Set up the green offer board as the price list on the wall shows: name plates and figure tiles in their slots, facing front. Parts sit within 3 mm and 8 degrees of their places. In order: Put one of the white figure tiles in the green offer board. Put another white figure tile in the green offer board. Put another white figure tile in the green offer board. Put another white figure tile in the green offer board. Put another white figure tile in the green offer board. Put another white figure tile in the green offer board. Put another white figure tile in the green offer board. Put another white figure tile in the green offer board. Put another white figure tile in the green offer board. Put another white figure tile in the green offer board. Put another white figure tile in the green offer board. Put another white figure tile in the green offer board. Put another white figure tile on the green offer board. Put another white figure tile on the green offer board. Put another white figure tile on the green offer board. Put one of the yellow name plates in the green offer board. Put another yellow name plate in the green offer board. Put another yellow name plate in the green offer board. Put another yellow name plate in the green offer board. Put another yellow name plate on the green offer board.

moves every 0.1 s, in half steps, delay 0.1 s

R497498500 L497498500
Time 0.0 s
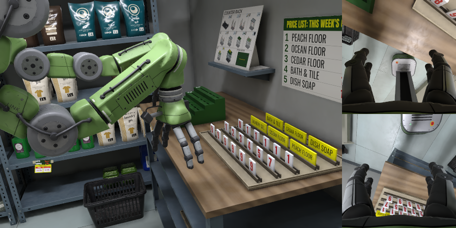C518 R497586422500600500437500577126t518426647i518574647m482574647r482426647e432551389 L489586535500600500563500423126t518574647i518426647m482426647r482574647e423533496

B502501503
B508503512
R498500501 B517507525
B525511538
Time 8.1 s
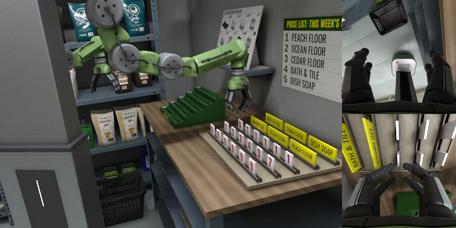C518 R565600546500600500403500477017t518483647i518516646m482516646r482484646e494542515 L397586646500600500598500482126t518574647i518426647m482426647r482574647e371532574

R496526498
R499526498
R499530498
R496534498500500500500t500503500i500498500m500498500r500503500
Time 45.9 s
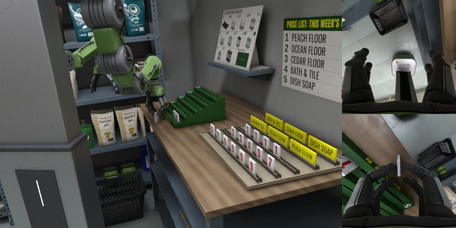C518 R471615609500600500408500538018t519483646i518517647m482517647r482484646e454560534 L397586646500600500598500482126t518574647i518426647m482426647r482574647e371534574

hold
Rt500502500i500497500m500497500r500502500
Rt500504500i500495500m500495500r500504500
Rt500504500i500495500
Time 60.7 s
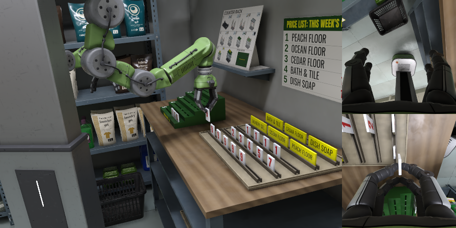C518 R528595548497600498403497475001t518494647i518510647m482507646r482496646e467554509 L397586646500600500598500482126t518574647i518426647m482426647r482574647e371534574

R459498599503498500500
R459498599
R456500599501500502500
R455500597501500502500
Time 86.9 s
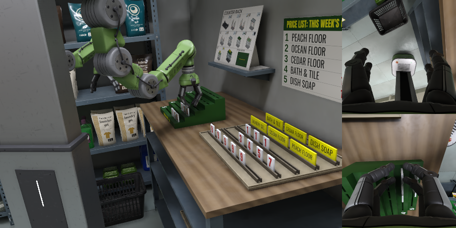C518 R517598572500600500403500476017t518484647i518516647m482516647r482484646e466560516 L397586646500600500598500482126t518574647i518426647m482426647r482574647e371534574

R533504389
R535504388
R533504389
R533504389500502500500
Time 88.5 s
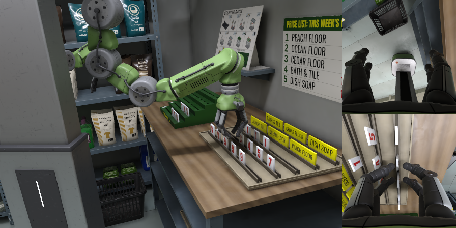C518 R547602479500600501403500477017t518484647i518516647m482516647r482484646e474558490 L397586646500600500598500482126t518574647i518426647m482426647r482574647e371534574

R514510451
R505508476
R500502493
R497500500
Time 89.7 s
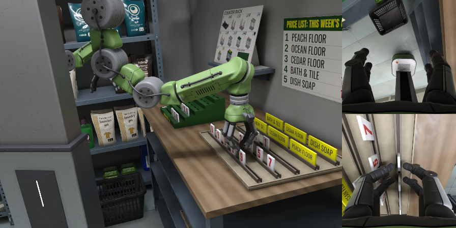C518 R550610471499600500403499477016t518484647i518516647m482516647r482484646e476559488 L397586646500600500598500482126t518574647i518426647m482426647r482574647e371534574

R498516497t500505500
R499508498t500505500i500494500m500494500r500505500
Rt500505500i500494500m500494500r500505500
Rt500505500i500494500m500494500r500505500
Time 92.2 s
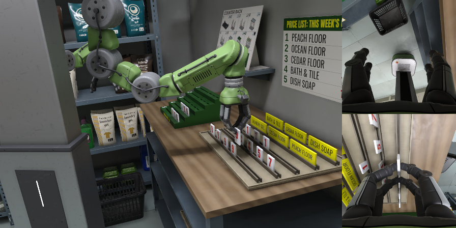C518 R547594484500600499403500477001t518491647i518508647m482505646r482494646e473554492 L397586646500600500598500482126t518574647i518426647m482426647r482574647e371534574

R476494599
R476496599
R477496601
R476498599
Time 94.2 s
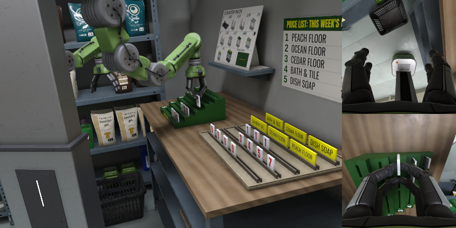C518 R523592590500600498403499474001t518491647i518508647m482505646r482494646e476550533 L397586646500600500598500482126t518574647i518426647m482426647r482574647e371534574

R493506517
hold
hold
hold
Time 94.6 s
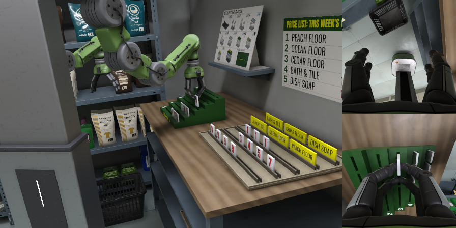C518 R522593593500600498403500474001t518491647i518508647m482505646r482494646e476551535 L397586646500600500598500482126t518574647i518426647m482426647r482574647e371534574

R499498498
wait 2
R499502498
R499506498501500502500
R500508497
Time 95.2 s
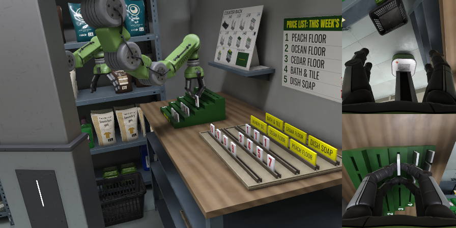C518 R522594593500600499403499474001t518491647i518508647m482505646r482494646e477551535 L397586646500600500598500482126t518574647i518426647m482426647r482574647e371534574

R500510497
R499510498
R498510497
R496508498
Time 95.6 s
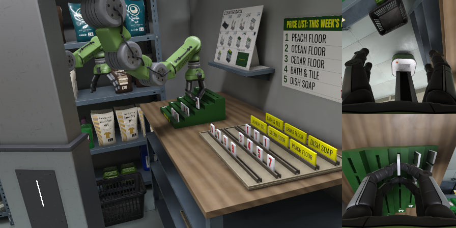C518 R523596593499600499403499474001t518491647i518508647m482505646r482494646e477552534 L397586646500600500598500482126t518574647i518426647m482426647r482574647e371534574

R496508498
R499508498
R499510498
R499510498
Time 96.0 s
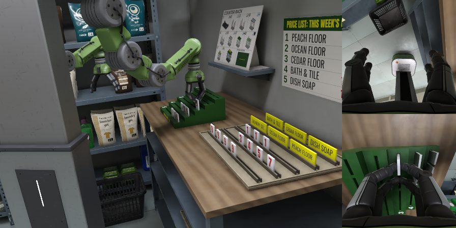C518 R523599593499600499403499474001t518491647i518508647m482505646r482494646e476553534 L397586646500600500598500482126t518574647i518426647m482426647r482574647e371534574

R496508498
R498506497
Rt500512494i500484493
hold
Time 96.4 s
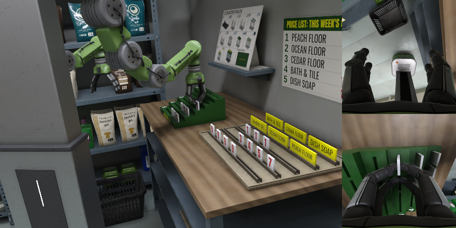C518 R523600593499600499403499474001t518492647i518508647m482505646r482494646e476553534 L397586646500600500598500482126t518574647i518426647m482426647r482574647e371534574

R497502500
hold
hold
Rt500508497i500489496m500491496r500508496
R499500498t500502499i500497499m500498499r500502499
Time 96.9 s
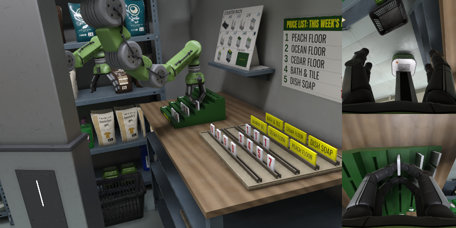C518 R523600593499600499403499474001t519491647i518509647m482505646r482493646e476553534 L397586646500600500598500482126t518574647i518426647m482426647r482574647e371534574

R499498498t500499500i500501500m500501500r500499500
Rt500499500i500501500m500502500r500499500
Rt500498500i500502500m500502500r500498500
R497492500t500497500i500502500m500502500r500498500
R496472498t500493500i500507499m500508500r500493500
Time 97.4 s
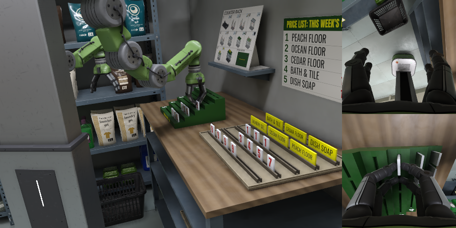C518 R523600593499600499403499474006t519489647i518511648m482508646r482491646e476553534 L397586646500600500598500482126t518574647i518426647m482426647r482574647e371534574

R499454491i500506499m500508500r500493500
R504456465502502499500t500497500m500507500
R511470433t500499500i500502500
R516494409500502500500m500502500
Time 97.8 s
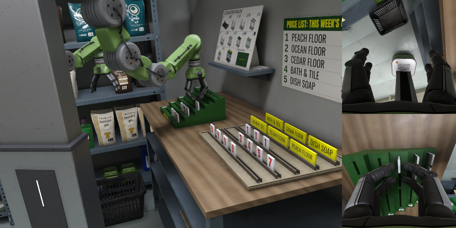C518 R524592587500600500403500475017t519484647i518517647m482515646r482485646e476552530 L397586646500600500598500482126t518574647i518426647m482426647r482574647e371534574

R518512398r500499500
R518522395
R519524397
R519524397500502500500
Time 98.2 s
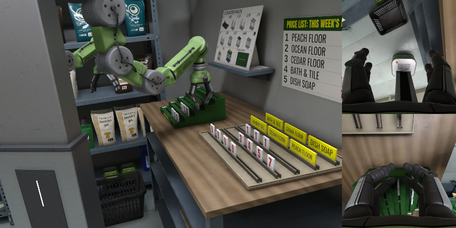C518 R529596565500600501403500475018t519483647i518517647m482516646r482484646e472557517 L397586646500600500598500482126t518574647i518426647m482426647r482574647e371534574

R518524398
R515522402
R515520412499502498500
R512520435
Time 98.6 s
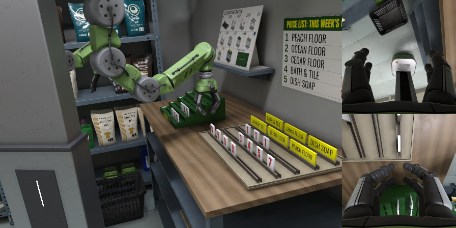C518 R533601544500600501403500477018t519483647i518517647m482516646r482484646e468561508 L397586646500600500598500482126t518574647i518426647m482426647r482574647e371534574

R507520458
R502514479
hold
hold
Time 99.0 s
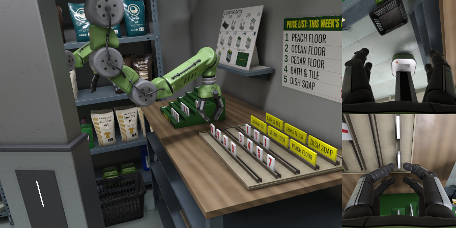C518 R534605539500600501403500477018t519483647i518517647m482516646r482484646e467562506 L397586646500600500598500482126t518574647i518426647m482426647r482574647e371534574

hold
hold
R498498497
R498500497
R498506497
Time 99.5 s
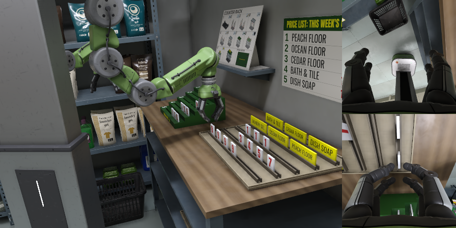C518 R534604539500600501403500477018t519483647i518517647m482516646r482484646e467562505 L397586646500600500598500482126t518574647i518426647m482426647r482574647e371534574

R498514497498500501500
R498524497
R497530500t500504500i500496500m500497500r500502500
R497526500t500506500i500494500m500496500r500504500
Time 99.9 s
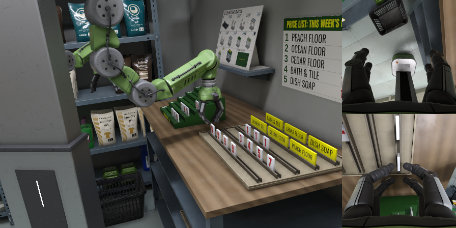C518 R534609538499600500403499477017t519483647i518517647m482516646r482484646e466563505 L397586646500600500598500482126t518574647i518426647m482426647r482574647e371534574

R496516498
R498506497t500506500i500494500m500496500r500504500
R498502497t500505500i500494500m500496500r500504500
Rt500505500i500494500m500496500r500504500
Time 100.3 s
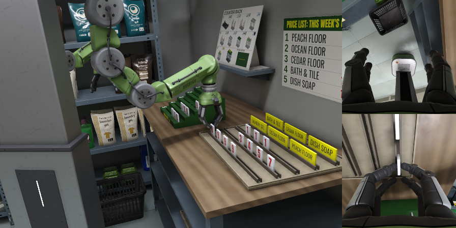C518 R534612538499600500403499477004t519490647i518511647m482512646r482488646e466564505 L397586646500600500598500482126t518574647i518426647m482426647r482574647e371534574

Rt500500499i500499499m500495500r500504500
Rt500500499m500495500r500504500
Rm500495500r500504500
Rt500502500i500497499m500499500r500501500
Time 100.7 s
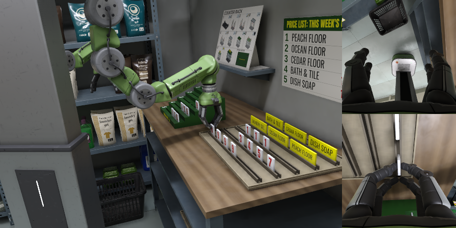C518 R534612538499600500403499477004t519490647i518510647m482507647r482492646e466564505 L397586646500600500598500482126t518574647i518426647m482426647r482574647e371534574

R499494498t500506498i500491497m500494497r500506497
R499488498t500510496i500485494m500489494r500511494
R497478500t500511495i500483493m500486493r500514493
R497466500m500487493
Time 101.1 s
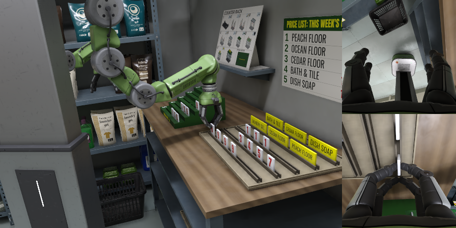C518 R534611538500600500403499477001t519492647i518509647m482505646r482494646e466564505 L397586646500600500598500482126t518574647i518426647m482426647r482574647e371534574

R497458500t500512495
R499472498
hold
hold
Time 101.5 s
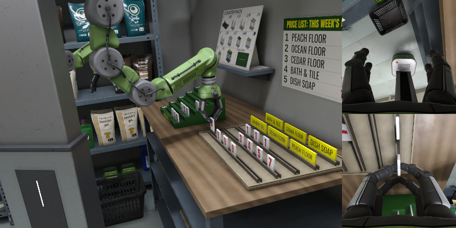C518 R534605538500600500403500477001t519492647i518509647m482505646r482494646e467562506 L397586646500600500598500482126t518574647i518426647m482426647r482574647e371534574

hold
R493484517
R488466538
R485450558
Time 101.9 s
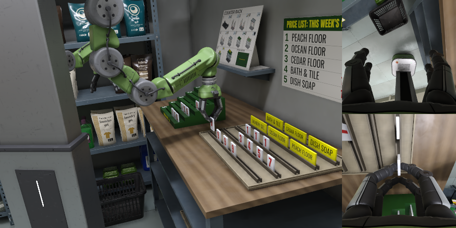C518 R533603541500600500403500477001t519492647i518509647m482505646r482494646e468561507 L397586646500600500598500482126t518574647i518426647m482426647r482574647e371534574

R483440572500498500500
R479434580
R478432582
R480432581
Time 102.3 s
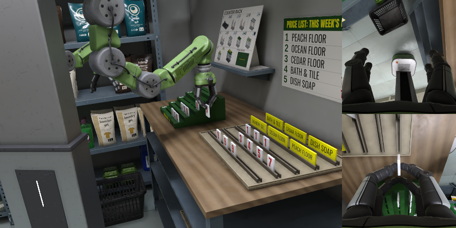C518 R530590557500600499403500476001t519492647i518509647m482505646r482494646e472553515 L397586646500600500598500482126t518574647i518426647m482426647r482574647e371534574

R480430581500498500500
R478432582
R478436585
R477446591
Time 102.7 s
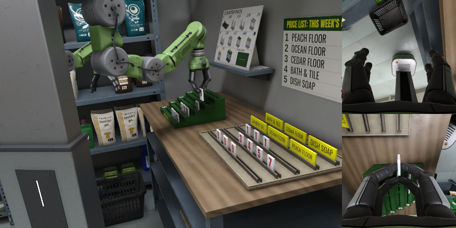C518 R526576575500600499403499475001t519492647i518509647m482505646r482494646e475539526 L397586646500600500598500482126t518574647i518426647m482426647r482574647e371534574

R477460594
R478494592
R480526584
R485552561502498499500
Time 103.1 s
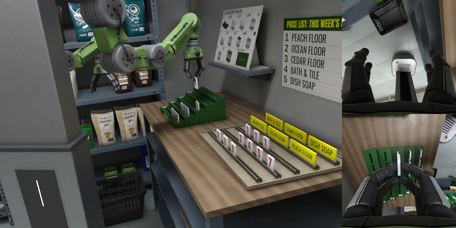C518 R521572596499600498403499475001t519492647i518509647m482505646r482494646e478536540 L397586646500600500598500482126t518574647i518426647m482426647r482574647e371534574

R490564534
R493562515
R495550504
R497542500503498500500
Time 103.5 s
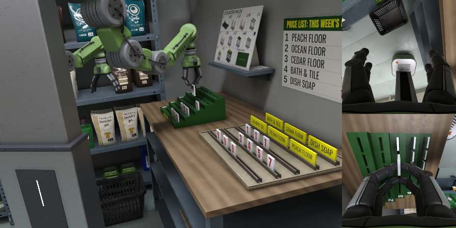C518 R520584604500600498403499475001t519492647i518509647m482505646r482494646e478543542 L397586646500600500598500482126t518574647i518426647m482426647r482574647e371534574

R499536498
R498530497
R496524498
R496514498
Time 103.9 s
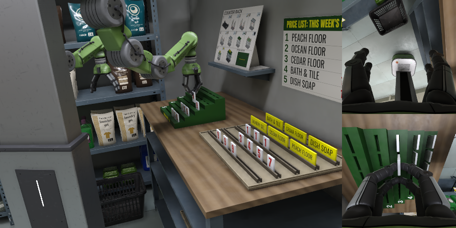C518 R520592604499600499403499474001t519492647i518509647m482505646r482494646e477546542 L397586646500600500598500482126t518574647i518426647m482426647r482574647e371534574

R499504498
hold
R498498497
hold
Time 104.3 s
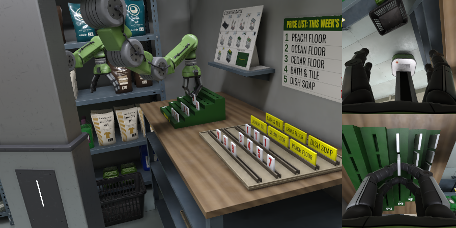C518 R519594604499600499403499474001t519492647i518509647m482505646r482494646e477547541 L397586646500600500598500482126t518574647i518426647m482426647r482574647e371534574

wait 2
R499502498
R499506498499500498500
R499508498
R499508498
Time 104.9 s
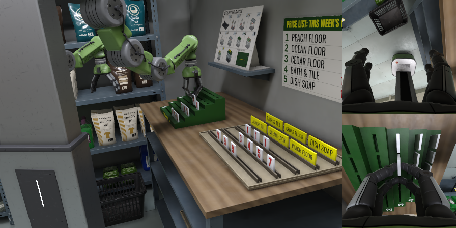C518 R520595604500600499404499474001t519492647i518509647m482505646r482494646e477547542 L397586646500600500598500482126t518574647i518426647m482426647r482574647e371534574

R499510498
R498510497
R496508498
R496508498
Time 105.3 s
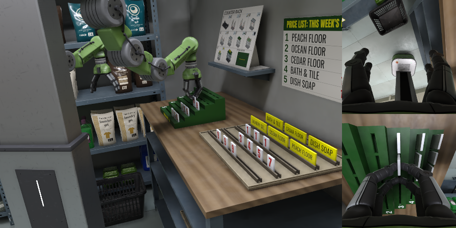C518 R520597604500600499403499474001t519492647i518509647m482505646r482494646e477548541 L397586646500600500598500482126t518574647i518426647m482426647r482574647e371534574

R499508498
R498510497
R498510497
R498508497
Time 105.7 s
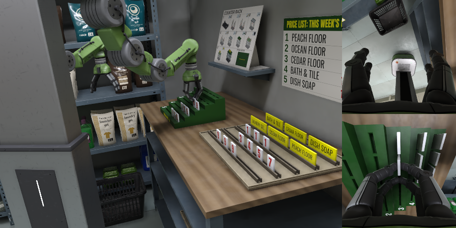C518 R520600604500600499403499474001t519492647i518509647m482505646r482494646e477549541 L397586646500600500598500482126t518574647i518426647m482426647r482574647e371534574

R497502500
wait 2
Rt500511495i500485493m500488494r500512494
Rt500505497i500493497m500494497r500506497
R498498497t500499500i500500501m500500501r500500501
Ri500501500m500501500r500499500
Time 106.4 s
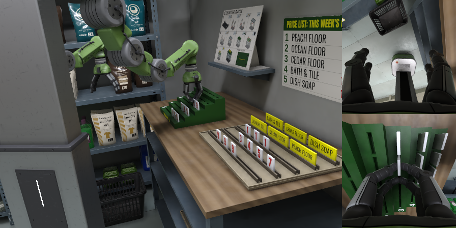C518 R520600604500600499403500474003t519491647i518510648m482506646r482493646e477549541 L397586646500600500598500482126t518574647i518426647m482426647r482574647e371534574

R499496498t500499500i500502500m500501500r500498500
Rt500498500i500502499m500502499r500498499
R498492497t500497500i500503500m500503500r500497500
R496472498t500493499i500506499m500508500r500493500
R500454493t500494500i500505500m500508501
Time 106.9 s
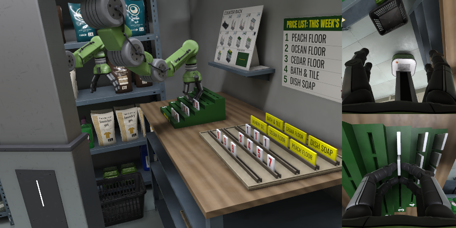C518 R520599604500600499403499474008t519488647i518513647m482509646r482490646e477548541 L397586646500600500598500482126t518574647i518426647m482426647r482574647e371534574

R512452469t500496500r500495501
R526460441500502500500i500501500r500497501
R538480420m500502500
R546500410
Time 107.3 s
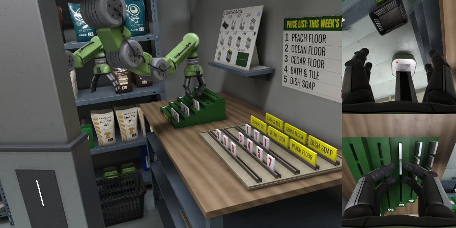C518 R524590596500600500403500475017t519483647i518516647m482515647r482484647e478548535 L397586646500600500598500482126t518574647i518426647m482426647r482574647e371534574

R548510406
R547510404
R545510405
R545508408499502498500
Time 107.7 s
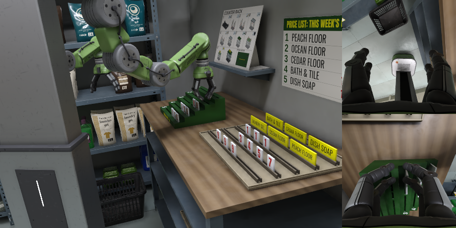C518 R535593576500600500403500475017t519483647i518516647m482516647r482484647e480551525 L397586646500600500598500482126t518574647i518426647m482426647r482574647e371534574

R546508407
R547508404
R547508404
R545510405
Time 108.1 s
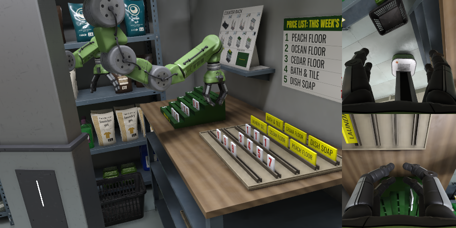C518 R545595556500600500403500476017t519483647i518516647m482516647r482484647e482553516 L397586646500600500598500482126t518574647i518426647m482426647r482574647e371534574

R546510407500502500500
R546510407
R546508407
R545508405
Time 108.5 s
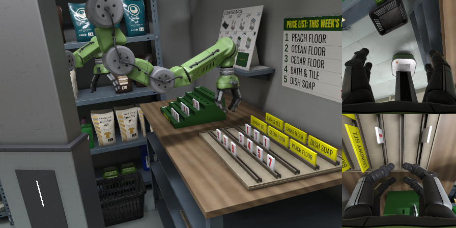C518 R556597536500600500403500476017t519483647i518516647m482516647r482484647e486553509 L397586646500600500598500482126t518574647i518426647m482426647r482574647e371534574

R545508405
R546508407
R546508407499502498500
R546508407
